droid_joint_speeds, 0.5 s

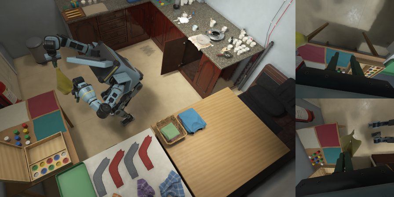R joints 162 20 -77 77 112 -116 -24, 483 -101 1175, 18 0 -98, -98 1 -18, 4. L joints 140 44 -73 122 95 -102 74, 461 171 991, 34 -2 -94, 8 100 1, 36. Torso joints 276. Base. Camera 501 1250 2361, -33 -45 -83, -83 56 3

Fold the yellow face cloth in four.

[0.02, -0.01, 0.01, 0.02, 0.01, 0.00, 0.03, 1.00, 0.01, 0.02, 0.01, 0.03, 0.02, 0.00, 0.02, 0.67, 0.000, -0.041, 0.013, 0.039]
